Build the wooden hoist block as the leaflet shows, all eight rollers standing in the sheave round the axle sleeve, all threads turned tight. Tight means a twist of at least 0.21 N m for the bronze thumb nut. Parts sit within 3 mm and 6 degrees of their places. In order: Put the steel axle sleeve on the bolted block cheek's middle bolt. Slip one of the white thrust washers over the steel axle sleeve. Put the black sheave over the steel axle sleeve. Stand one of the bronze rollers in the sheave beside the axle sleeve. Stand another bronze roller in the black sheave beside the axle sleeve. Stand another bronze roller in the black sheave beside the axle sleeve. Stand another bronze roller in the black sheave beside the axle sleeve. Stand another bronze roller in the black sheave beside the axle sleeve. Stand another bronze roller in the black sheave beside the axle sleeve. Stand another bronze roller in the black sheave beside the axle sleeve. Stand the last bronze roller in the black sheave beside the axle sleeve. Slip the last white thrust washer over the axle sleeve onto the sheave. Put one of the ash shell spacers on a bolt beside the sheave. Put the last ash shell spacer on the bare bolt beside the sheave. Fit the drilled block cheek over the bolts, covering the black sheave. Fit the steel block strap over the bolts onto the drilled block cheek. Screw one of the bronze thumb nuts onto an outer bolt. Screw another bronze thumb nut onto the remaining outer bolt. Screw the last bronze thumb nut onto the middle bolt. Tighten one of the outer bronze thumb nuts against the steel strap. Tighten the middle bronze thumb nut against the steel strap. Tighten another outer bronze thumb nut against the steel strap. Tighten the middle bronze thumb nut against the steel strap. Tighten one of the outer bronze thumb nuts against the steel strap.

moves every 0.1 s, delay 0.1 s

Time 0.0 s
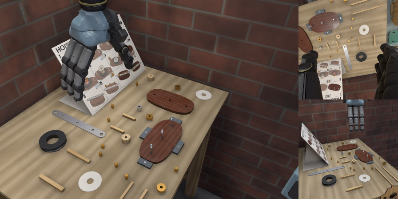C539 R470589386500600500428500431152t500408676i530590678m500590678r470590678e573470365

hold
Ri500503499r500503499
Ri500513494r500513494
Ri500520490r500520490
Ri500527483r500527483
Ri500521485r500521485
Ri500513490r500513490
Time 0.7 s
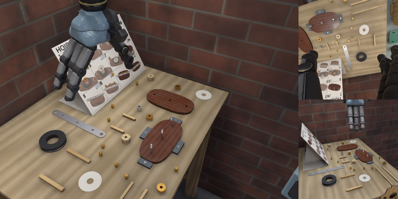C539 R470589386500600500428500431152t500407676i530618662m500590678r470618662e573470365

Ri500507494r500507494
hold
Ri500501499r500501499
R501503503t500504500m500497500
R503507508t500507500m500493500
R505511512500501500500t500510500m500490500
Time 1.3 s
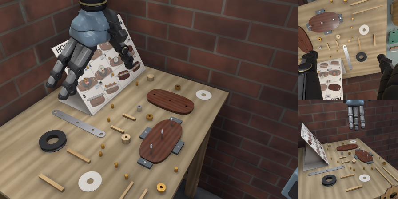C539 R471590388501600500428500431151t500411676i530625657m500586679r470625657e572470366

R506514515500502500500t500510499m500490499
R507515516500502500500t500509499m500490499
R507516517500502500500t500508500m500490500
R507516517500502500500t500507500m500490500
R507516517500503500500t500506500m500490500
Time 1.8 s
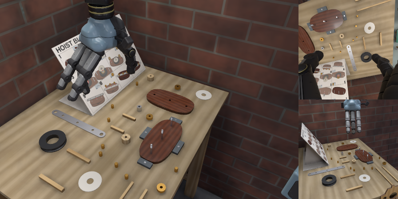C539 R474598396501600500425500434124t500424676i530625657m500571678r470625657e571472370

R507517517t500507500m500489500
R506517516500502501500t500507500m500489500
R507516517500502501500t500508499m500489500
R507516517501502500500t500509499m500489500
R507517517501502500500t500509500m500489500
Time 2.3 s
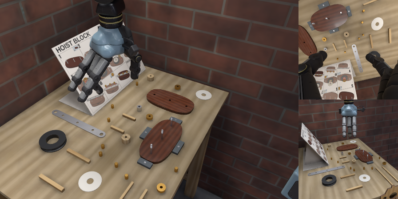C539 R477607405500600500422500437097t500434676i530625657m500554678r470625657e569475375

R507517516500502500500t500509500m500489500
R507516517500502500500t500509500m500488500
R507516517500503500500t500509500m500488500
R506517516t500509500m500488500
R507517516500502500500t500510500m500489500
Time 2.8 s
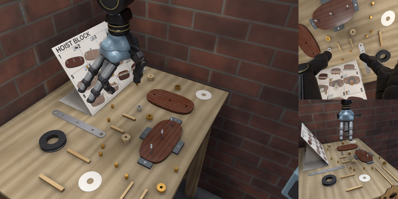C539 R481616414501600500420500440067t500447676i530625657m500537678r470625657e566479380

R507517517500502501500t500511500m500495500
R506517516501502501500t500512500m500496500
R507517516501502500500t500512500
R507517516500502500500t500512500
R507517517500502500500t500502499m500495499
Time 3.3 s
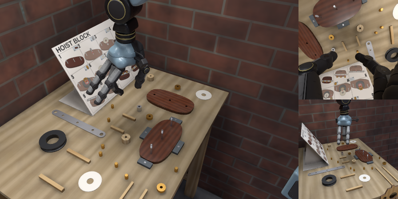C539 R485627424500600500417500444040t500464676i530625657m500528678r470625657e564483386

R506517516500502500500t500508498i500495504m500486496r500495504
R506517516500503500500t500503500i500499500m500501500r500499500
R507518516t500504501i500501499r500501499
R507518515501502501500
R506518514501502501500
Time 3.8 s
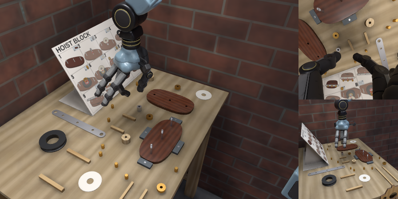C539 R488637433500600500415500447034t500470676i530624657m500526678r470624657e562488392

R506519514500502500500
R505519515500502500500
R505520514500502500500
R506520512500502500500
R505520511500502500500
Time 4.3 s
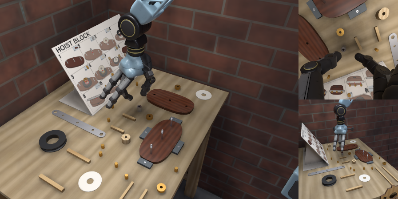C539 R490646440501600499413500450034t500470676i530625657m500527678r470625657e559495399

R504520510501502501500
R503518507501502501500
R502516504e492510503
R500511502
hold
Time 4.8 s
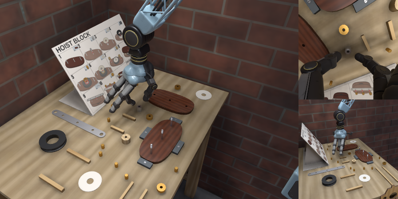C539 R492656444500600500412500453034t500470676i530625657m500527678r470625657e556500402

hold
R501499500
hold
R500502500
R500508500
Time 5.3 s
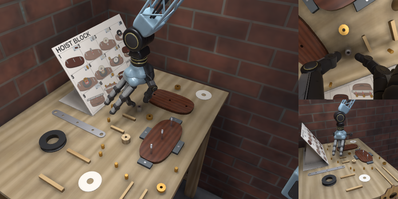C539 R492657444500600500412500453034t500470676i530625657m500527678r470625657e556500402

R499515501
R499517501
R500514500
R501507499
R501501500500500500500
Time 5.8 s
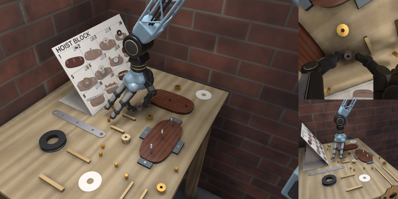C539 R492664444500600500412500453034t500470676i530625657m500527678r470625657e553505404

hold
R500500500
Rt500503500m500499501
Rt500506500m500496501
Rm500495500
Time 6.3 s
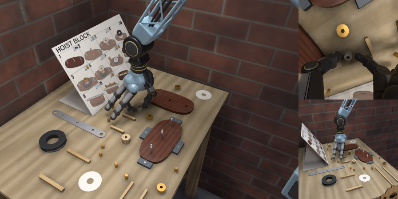C539 R492664444500600500412500453031t500472676i530625657m500526679r470625657e553505404

Rt500506500m500494500
Rt500506500m500494500
Rt500506500m500494500
Rt500506500m500494500
Rt500502499m500497499
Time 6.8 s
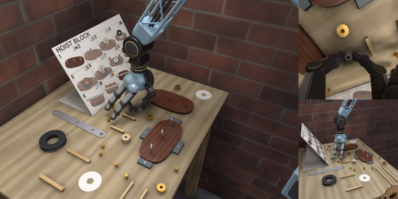C539 R492664444500600500412500453016t500480677i530625657m500519679r470625657e553505404

Rt500504498i500497503m500493497r500497503
Rt500506497i500493506m500488495r500493506
R500498500t500508497i500493506m500487495r500493506
R501493498t500508497i500492506m500487495r500492506
R503487494500502500500i500492506r500492506
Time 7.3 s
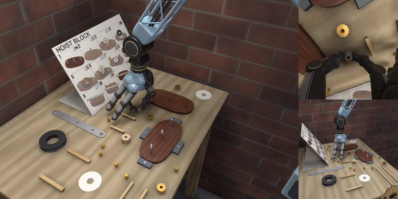C539 R492663444500600500412500453015t500480676i530617663m500518678r470617663e553504404

R508482484500507500500i500492506r500492506
R514479474500513500500i500492505r500492505
R518479466500515500500i500492505r500492505
R519481463500516500500i500492505r500492505
R519484462499517499500i500492505r500492505
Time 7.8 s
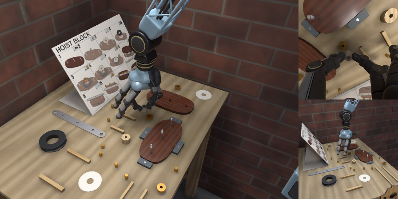C539 R500653429499600500403499474015t500480676i530605672m500518678r470605672e558491391

R519485462499517499500
R520486461500517500500
R520487461500516500500
R519491462499515499500
R516496468499513499500
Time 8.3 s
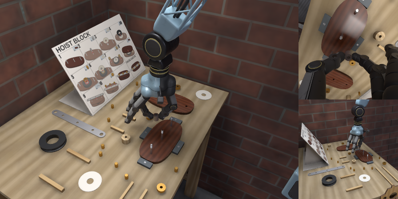C539 R511646408499600500400499506015t500480676i530599675m500518678r470599675e563479375

R511502479499507499500
R505506490
R502506497500501500500
R500502499500501500500
hold
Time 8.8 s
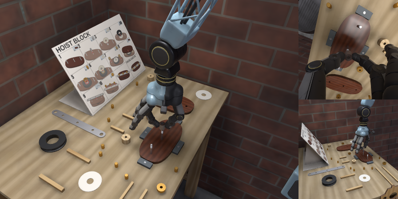C539 R514648402500600500401500513015t500480676i530599675m500518678r470599675e563478372

hold
R500502501
R501503500
R501504500
R501505500
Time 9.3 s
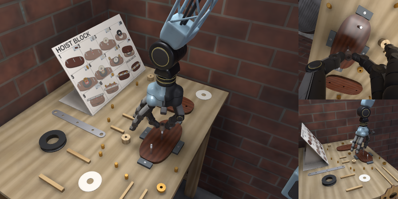C539 R514649402500600500401500513015t500480676i530599675m500518678r470599675e562479372

R500507500
R500509500
R500513500
R501516500
R500516500
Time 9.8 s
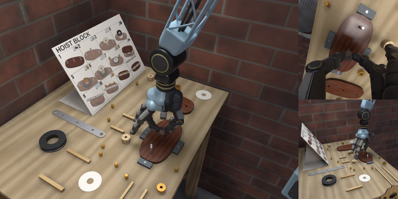C539 R514655402500600500401500513015t500480676i530599675m500518678r470599675e558482375

R500516500
R500513500
R501510500
R501505500
hold
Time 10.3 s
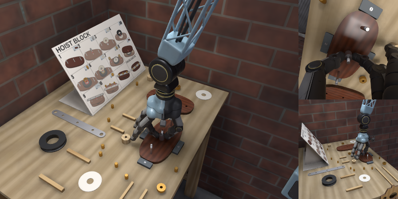C539 R514662402500600500401500513015t500480676i530599675m500518678r470599675e555487377

hold
Rt500504499m500494498
Rt500499500m500499500
Rm500501500
Rt500499500
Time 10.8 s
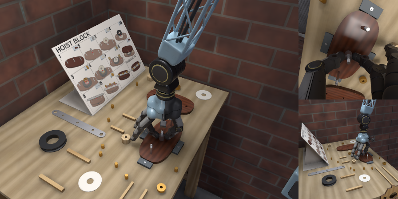C539 R514661402500600500401500513017t500479676i530599675m500519679r470599675e555486377

Rm500501500
Rt500499500
Rt500496500m500504500
Rt500495500
Rt500497500i500507496r500507496
Ri500514491r500514491
Ri500519487r500519487
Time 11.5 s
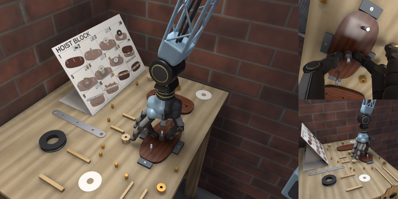C539 R514661402500600500401500513026t500474676i530603673m500524679r470603673e555486377

hold
Ri500512491r500512491
Ri500507494r500507494
Ri500504496r500504496
R500496500t500497500i500501499m500502500r500501499
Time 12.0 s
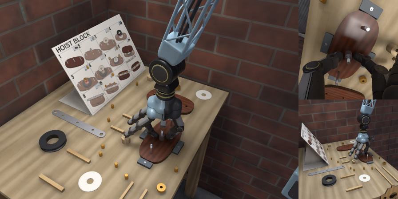C539 R514661402500600500401500513026t500474676i530622659m500524679r470622659e555486377

R500489500t500494500i500505496m500506500r500505496e505493492
R499476499t500491500i500505496m500509500r500505496
R499462497t500489500m500511500
R495457491t500488500m500511500
R489460480
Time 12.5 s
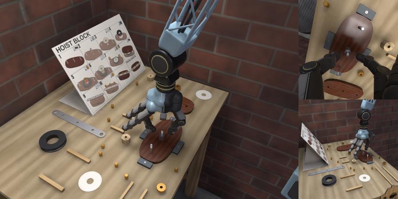C539 R514649401499600500401499513047t500464676i530624658m500534679r470624658e563477370

R479471469
R472484462500502499500
R467496461500505500500
R464505463499507500500
R461510465499508500500
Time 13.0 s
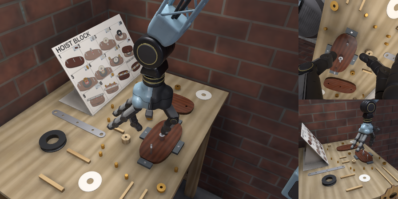C539 R500638383500600500402500518059t500458676i530623658m500540679r470623658e561476355

R460514468500508500500
R458516471500508501500
R457517475500508501500e471525480
R457519479500509501500e470528481
R456521480500509501500e470530484
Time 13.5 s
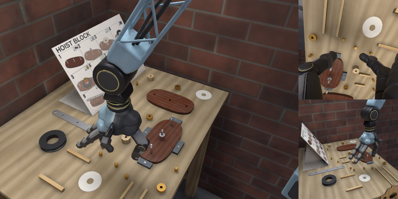C539 R475648365501600500407501536059t500458676i530623658m500540679r470623658e545489344

R457522484500506501500e471532488
R458523489500503501500
R467522493
R481519497
R494512500
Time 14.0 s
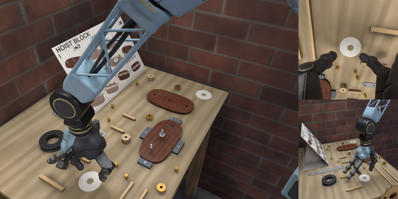C539 R457659359501600500409501542059t500458676i530623658m500540679r470623658e532505340

R499504501
hold
hold
hold
R501501500
R501503500
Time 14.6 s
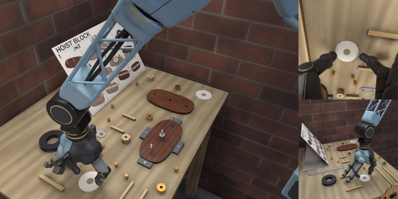C539 R456661359500600500409500541059t500458676i530623658m500540679r470623658e531506340

R501505501
R501505501
R501505500
R501505500
R501505500
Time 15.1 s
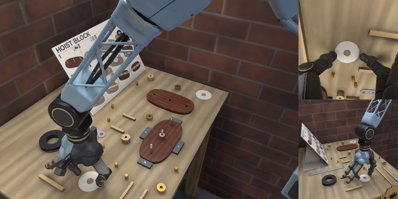C539 R456664359500600500409500541059t500458676i530623658m500540679r470623658e530508341

R500505500
R500505500
R500500500
Rm500501500
hold
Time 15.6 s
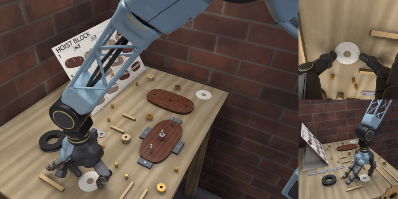C539 R456665359500600500409500541059t500457676i530623658m500540678r470623658e530508341

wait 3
Rt500502500m500498500
Rt500505500m500495500
hold
Rt500506500m500494500
R500501500t500506500m500494500
Rt500506500m500494500
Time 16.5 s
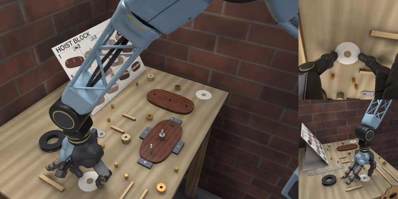C539 R457665359500600500409500541048t500462676i530623658m500533678r470623658e530508341

Rt500506500m500494500
Rt500506500m500494500
Rt500502499m500497499
R500501501t500505498i500499500m500492497r500499500
Rt500508497i500496503m500488496r500496503
Rt500510498i500493506m500486496r500493506
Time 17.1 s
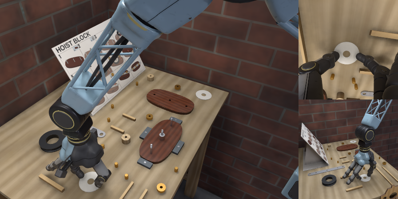C539 R456665359500600500409500541043t500464676i530621661m500531678r470621661e530508341

Rt500510498i500493505r500493505
Ri500495504r500495504
Ri500495503r500495503
Ri500494504r500494504
hold
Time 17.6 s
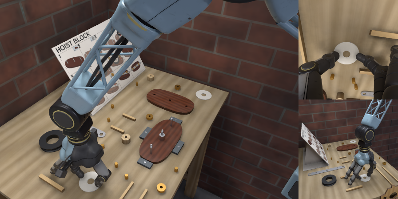C539 R456665359500600500409500542043t500464676i530609670m500531678r470609670e530508341

R500499500i500494503r500494503
R502494501
R505488503i500496502r500496502
R516481511i500495503r500495503
R527478520500501500500
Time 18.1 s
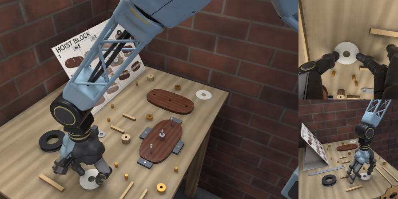C539 R461659363500600500409500542043t500465676i530600674m500531678r470600674e533503342

R534477526500502500500
R537478528500502500500
R538480527500502499500
R539481528500502499500
R540482529500502499500
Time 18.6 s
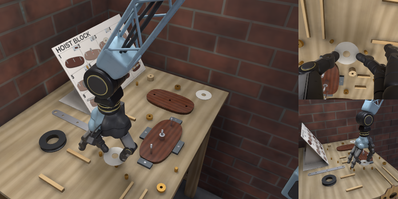C539 R479649376499600500411499545043t500465676i530598675m500531678r470598675e546488350

R540484529
R539486529500502499500
R540488529
R541491530500502499500e521486514
R540496530e518489515
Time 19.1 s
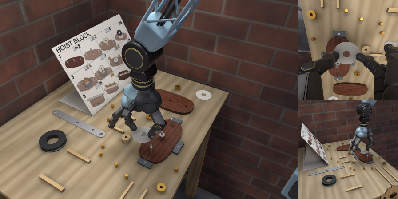C539 R501642393499600500412499548043t500465676i530598676m500531678r470598675e559478360

R535507526500502500500e509497518
R529518521
R518525513500501499500
R508526505
R501522501
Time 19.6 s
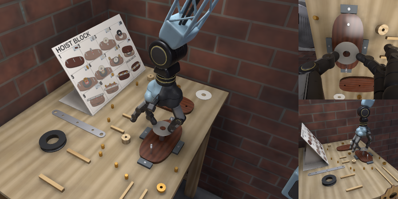C539 R514652402500600500413500549043t500465676i530598676m500531678r470598676e559480369

R500516500
R500509500
hold
hold
hold
hold
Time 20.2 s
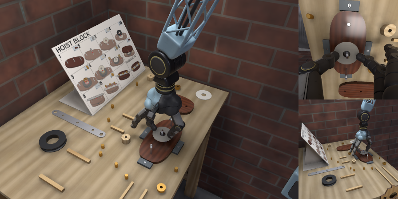C539 R514656402500600500413500549043t500465676i530598676m500531678r470598676e556483371

R500500501
R499501501
R499502501
R500502500
R500502500
R500502500
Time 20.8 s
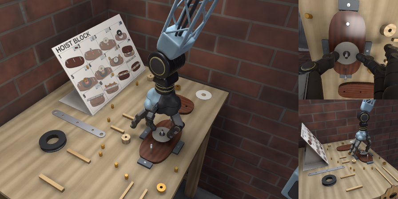C539 R513657403500600500413500549043t500465676i530598676m500531678r470598676e555484371

hold
hold
R501500500
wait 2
R500502500
R500504500
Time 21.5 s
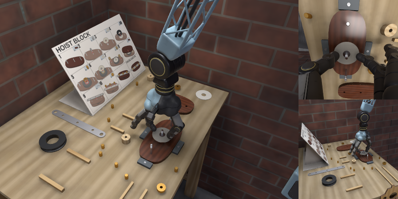C539 R513658403500600500413500549043t500465676i530598676m500531678r470598676e555484372

R500506500
R500507500
R500507500
R500507500
R500506499
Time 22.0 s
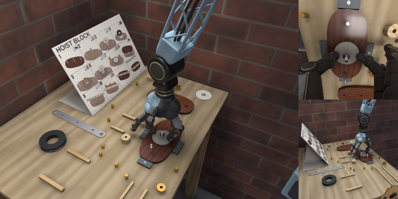C539 R513661403500600500413500549043t500465676i530598676m500531678r470598676e553487373

R500504499
R500502500
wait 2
Rt500509498i500502498m500488497r500502498
Rt500504499i500512493m500495498r500512493
Rt500497499i500516490m500504499r500516490
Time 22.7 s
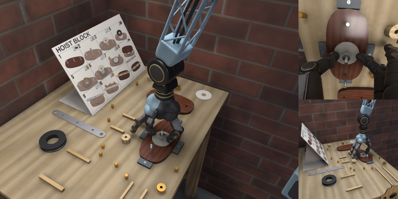C539 R513662402500600500413500549043t500465676i530599675m500531678r470599675e552488374

Rt500495500i500516489m500508500r500516489
Rt500494500i500515489m500508500r500515489
Rt500494500i500512490r500512490
Ri500507494m500502500r500507494
Rt500497500
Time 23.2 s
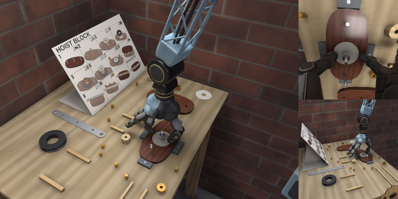C539 R513662402500600500413500549056t500459676i530623659m500539678r470623659e552488374

hold
Rm500499500
Rt500503500i500503498m500495499r500503498
Rt500507499i500499501m500490498r500499501
Rt500501500i500504497m500501500r500504497
hold
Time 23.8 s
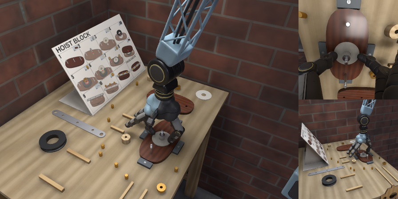C539 R513662402500600500413500549048t500461675i530622659m500533677r470622659e552488374

hold
R501492500t500497501m500504501
R500482500t500493501m500506501
R496472499t500491500m500508500
R489467499500499500500t500490500m500510500
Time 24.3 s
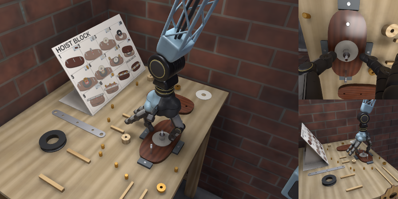C539 R513655402499600500413500549065t500455676i530623658m500543678r470623658e556483371

R473473500500497500500t500489500m500511500
R457484500500495500500t500488500m500512500
R448493499500494499500t500488500m500512500
R446497498500494499500t500490500m500510500
R445499498500495500500
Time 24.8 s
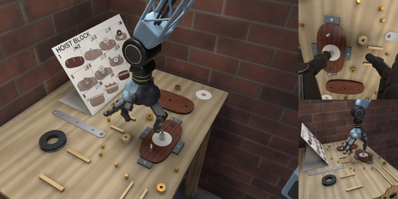C539 R487647401501600500409501541100t500438676i530623658m500561679r470623658e551486366

R445501499500495501500e476523496
R445503498500494501500e476525497
R446504498500494501500e476527499
R446504499500494501500
R446505499500494501500
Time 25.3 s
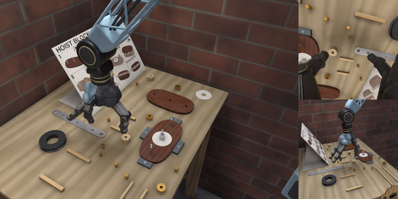C539 R460648400501600499405501532103t500436676i530623658m500562678r470623658e537501364

R446506498500494501500
R446507499500495501500
R446507499501495502500
R447509499501494502500
R450510498500494501500
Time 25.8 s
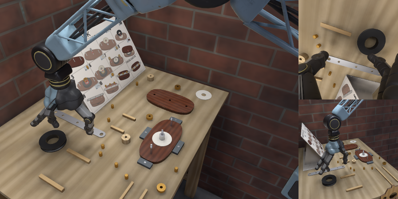C539 R430652399501600500402501521103t500436676i530623658m500563678r470623658e524524366

R455512498500495501500
R469513499
R484513500500499502500
R494508501
hold
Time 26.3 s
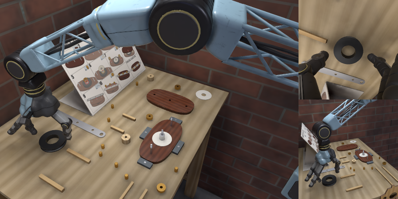C539 R416658398500600500401500517103t500436676i530623658m500563678r470623658e517543368

hold
R501500500
hold
hold
R500507501
